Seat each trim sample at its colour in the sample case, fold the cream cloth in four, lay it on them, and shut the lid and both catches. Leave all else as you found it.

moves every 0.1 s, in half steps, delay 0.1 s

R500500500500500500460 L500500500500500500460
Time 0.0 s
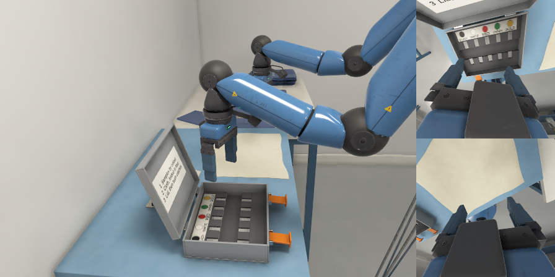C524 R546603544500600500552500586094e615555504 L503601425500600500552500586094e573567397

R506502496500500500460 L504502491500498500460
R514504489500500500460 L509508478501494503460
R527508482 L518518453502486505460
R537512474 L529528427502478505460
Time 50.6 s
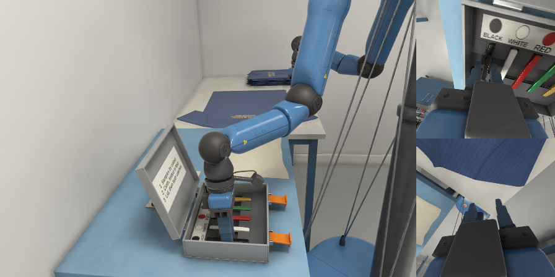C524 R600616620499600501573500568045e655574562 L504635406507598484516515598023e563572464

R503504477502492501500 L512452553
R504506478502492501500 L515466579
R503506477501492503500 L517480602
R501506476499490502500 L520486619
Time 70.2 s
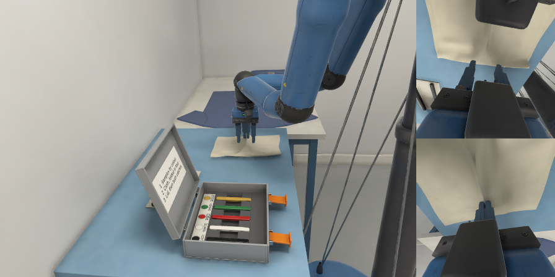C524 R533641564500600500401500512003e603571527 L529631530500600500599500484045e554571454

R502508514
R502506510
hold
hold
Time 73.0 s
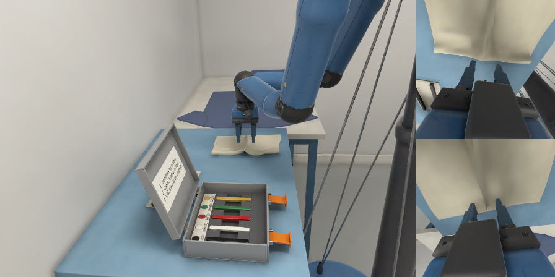C524 R534638572500600500401500513045e602570531 L529631530500600500599500484045e554571454

R503462517
R500474513
R501484507
R501492503
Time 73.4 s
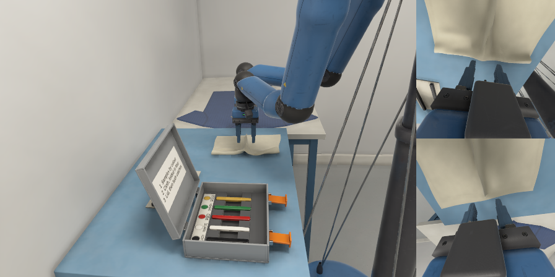C524 R534631575500600500401500513045e601570532 L529631530500600500599500484045e554571454

hold
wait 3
R499500497
hold
hold
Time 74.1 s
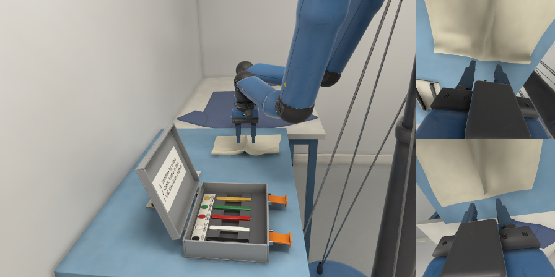C524 R534631575500600500401500513045e601570532 L529631530500600500599500484045e554571454

hold
R502506501 L500506504500498500500
R502514501 L502514510
R501526503 L503526517500496500500
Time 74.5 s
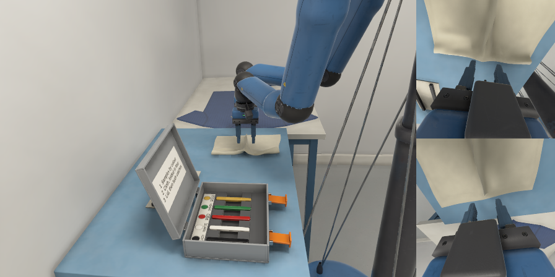C524 R534632575500600500401500513045e601570532 L529632531500600500599500485045e554571455

R500538504 L504536520500494500500
R503544504500498500500 L503540517500494500500
R503546504 L501540512
R501538503 L502536505
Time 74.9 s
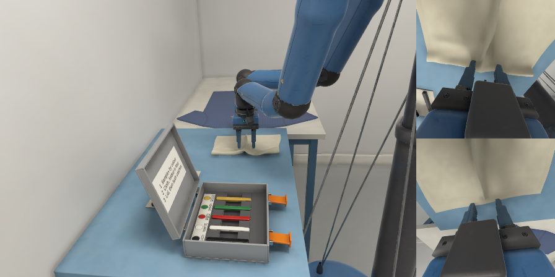C524 R535642576500600500401500512045e600569533 L530641535500600500599500489045e553569460

R501526503 L501530503
R500516500 L500520500
R500510500 L501512498
hold
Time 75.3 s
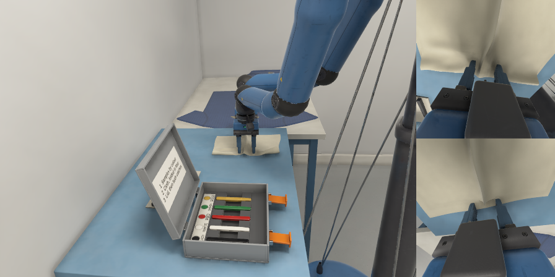C524 R534645576500600500401500512045e599569533 L530645535500600500599500488045e553569461

L499510497
hold
hold
R502508496500500500490 L501508498498500499490
R502508496500500500490 L500508500498500499490
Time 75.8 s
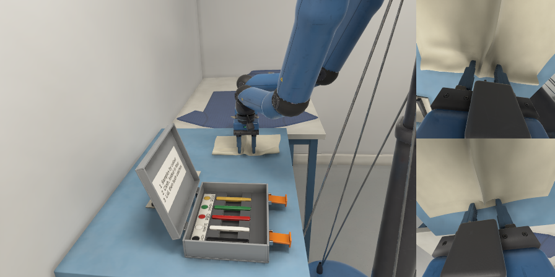C524 R534645576500600500401500512045e599569533 L530645535500600500599500488045e553569461

R502506496498500499490 L500506500500500500490
hold
R501506498500500500490 L501506498500500500490
R501506498500500500490 L499506497498500499490
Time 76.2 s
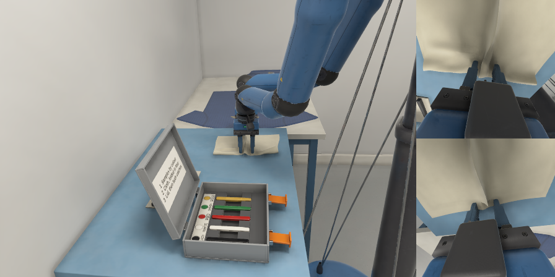C524 R534645576500600500401500512033e600569533 L530645535500600500599500488035e553569461

R501506498500500500490 L499506497498500499490
R502506501500500500490
R502506501500500500490 L501506498500500500490
R501504498498500499492 L501504498500500500490
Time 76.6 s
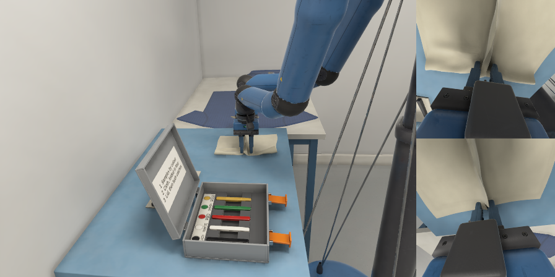C524 R534645576499600500401499512014e600569533 L530645535500600500599500488019e553569461

R501502498498500499493 L501502498500500500492
R500500500 L501500498498500499492
R500500500500500500495 L501500498498500499495
L501502498500500500495
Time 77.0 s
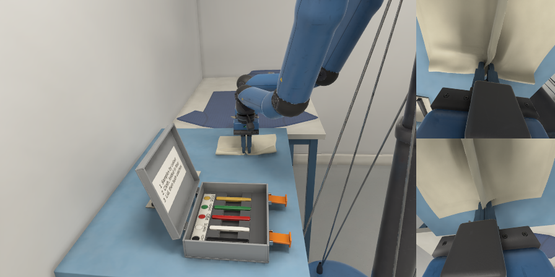C524 R534645576500600499401500512003e600569533 L530645535500600500599500488007e553569461

hold
hold
hold
R500488500502500501500 L499490497499500502490
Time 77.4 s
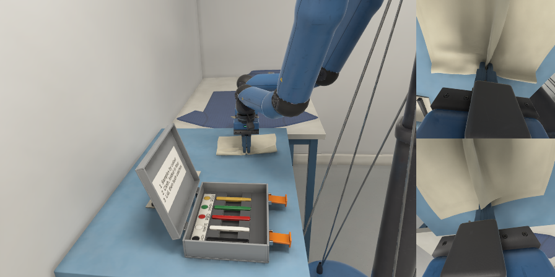C524 R535645576500600500401500512003e600569533 L530644536499600500599501488005e553569461

R500470500501500503500 L499472497
R500444500501498507500 L501446498501500507500
R501420498501500512500 L501422498501500512500
R503410495502502514500 L501410494500500513500
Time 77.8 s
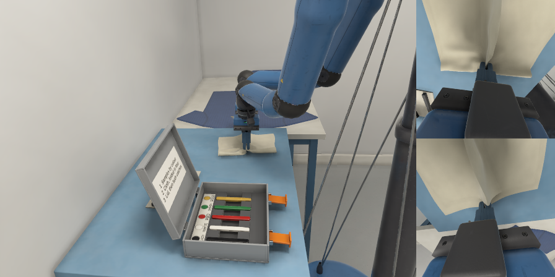C524 R534636576496600501401496511003e604571530 L530636535496600501599505489004e555570458

R503410490502502514500 L499410488502502514500
R505418476502506514500 L496418476503506517500
R510428458504510515500 L493428459503510517500
R512440435505516518500 L490440439505516518500
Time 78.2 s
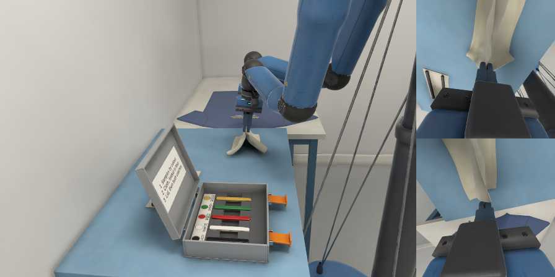C524 R535617572484599503402484514003e611573525 L529617532484599503598516486004e558572451

R515448416505520518500 L487450422504520520500
R516454403506522521500 L486458411506522521500
R520460396506524521500 L486462406506524521500
R519464393506524521500 L484462405506524521500
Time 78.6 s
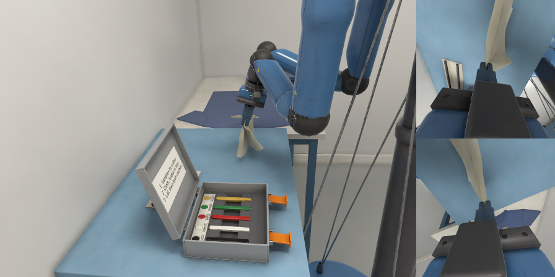C524 R539606554471595511409469528003e627575515 L527607515472595511591530472004e562575431

R517466397506524521500 L484462410506524521500
R515472411505522518500 L487468422506522521500
R511478427504518515500 L491474437505518518500
R507484450502512510500 L493482456502512510500
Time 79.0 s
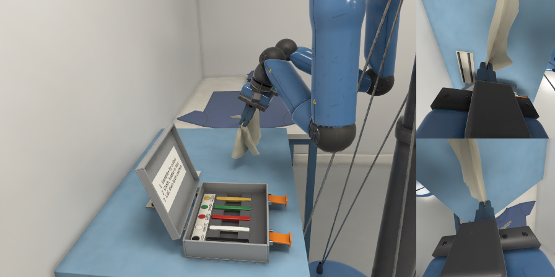C524 R542599533461590522420456541002e640574514 L524599496461590521580544459004e568573410

R505492471499506506500 L494488475502506505500
R502498487 L496494489
L499500497499500502500
hold
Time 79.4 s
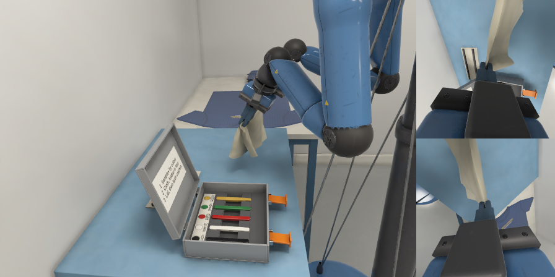C524 R543597527458588523424452544002e642574515 L523597491459588524576548457004e570572406

hold
hold
B498501502
B494504506
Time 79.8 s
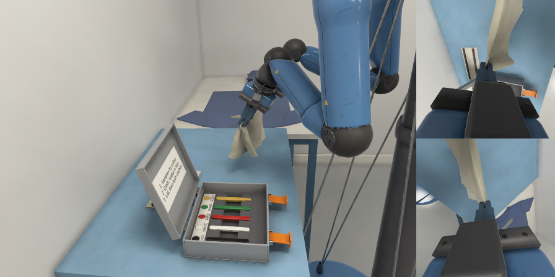C524 R543597527459588523424452544002e642574515 L523597491458588523576548457004e570572406

B487509513
R502498496502500501500 B479514520
L502498492502502501500 B472518526
B467521532
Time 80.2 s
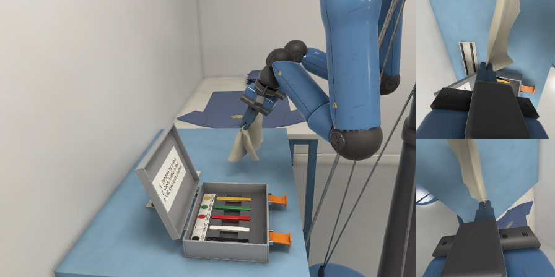C524 R543598517457588521422452540002e643574507 L524597480457588521578548460004e577572394

L504496493 B462523537
B459525540
B457526541
B457526542
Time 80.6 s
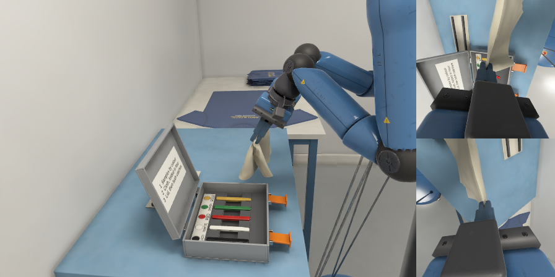C524 R545597489455588517418452531002e645574491 L530597451455588517582548469004e593572371

B457526542
B459525540
B462523536
B467520532
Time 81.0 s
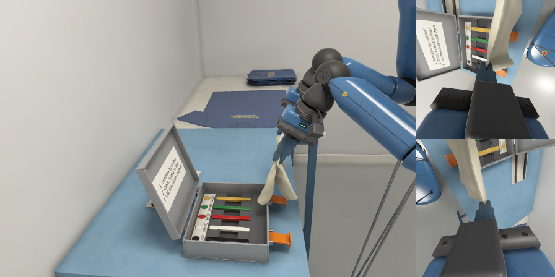C524 R550597460453588511415452520002e649574476 L541597420453588511585548479004e613572350

B473517527
B480513520
B487509513
B494504506
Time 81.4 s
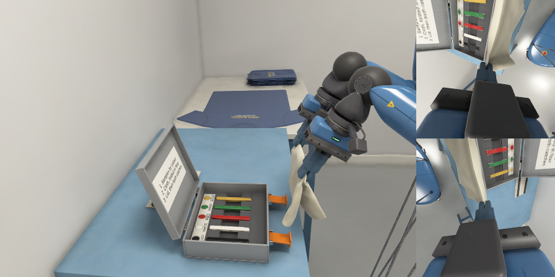C524 R555597444452588508414452514003e652574468 L549597403452587508586548486004e624572340

hold
hold
hold
hold
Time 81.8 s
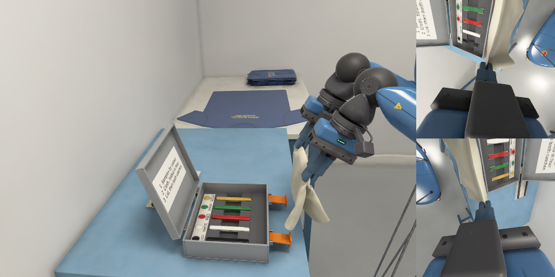C524 R555597443453588507413452513003e652574467 L549597403453588507587548486004e624572340

hold
hold
hold
hold
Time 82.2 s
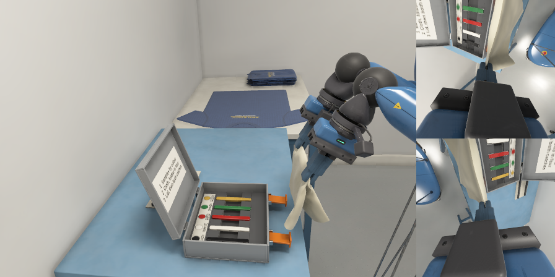C524 R556597443452588507413452513003e652574467 L549597402452588507587548486004e624572340

hold
hold
hold
hold
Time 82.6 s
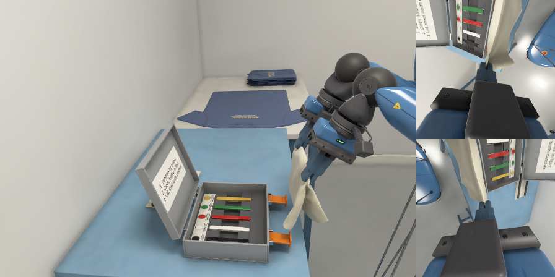C524 R555597443453588507413452513003e652574467 L549597403452588507587548486004e624572340

hold
hold
hold
hold
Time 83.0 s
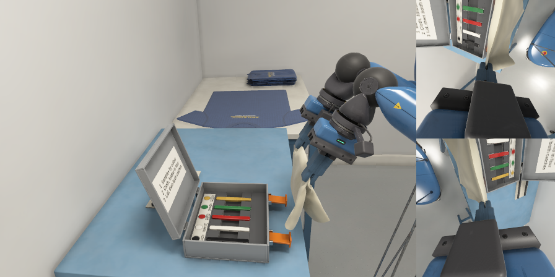C524 R555597443453588507413452513003e652574467 L549597403452588507587548486004e624572340

hold
hold
hold
hold
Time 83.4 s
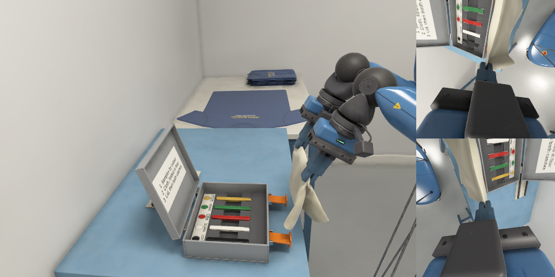C524 R555597443453588507413452513003e652574467 L549597403452588507587548486004e624572340

hold
R500508500 L498510499
R497520501 L496522498
R494538499 L494540499
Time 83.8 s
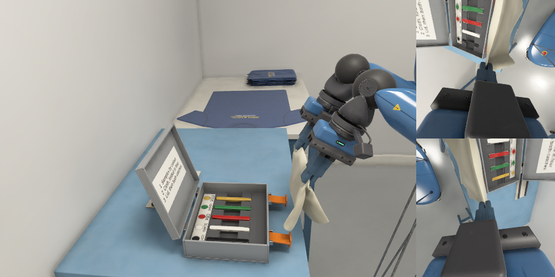C524 R555599443453588507413452513003e653574468 L549599402452588507587548486004e625572339

R489552499 L489554499
R479554501 L478554500
R465546503 L465544503
R450532507 L450532507
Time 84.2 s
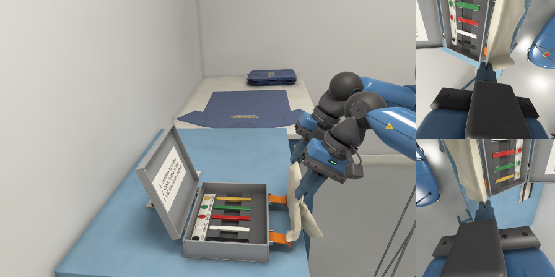C524 R550610443453588507413452513003e651574467 L544610403452588507587548486004e625572341

R437522509 L437524509
R432518511 L430518510501500498500
R429516512501502498500 L430514510
R430514510500502496500 L430514510499500497500
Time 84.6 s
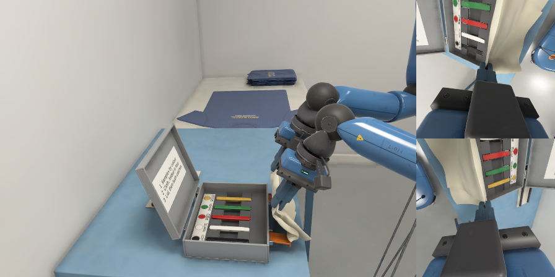C524 R536615446453588508413453514003e639575462 L529615405453588508587547486004e618575351

R432512511500500496500 L432514511498500495500
R435514510498500495500 L435514510498500495500
R437518511498500495500 L437518509500500496500
R439524510500500496500 L440524508500500496500
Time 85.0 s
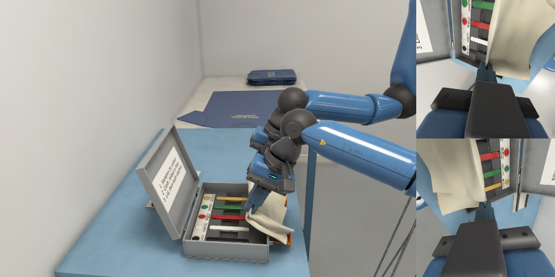C524 R521619448457590507411457515002e624574459 L514619407457590507589543486004e606575360

R445528508500498496500 L444528510500500496500
R447530508498500495500 L446528509500500496500
R450530507498500495500 L450530507498500495500
R454530507500500496500 L454530507498498495500
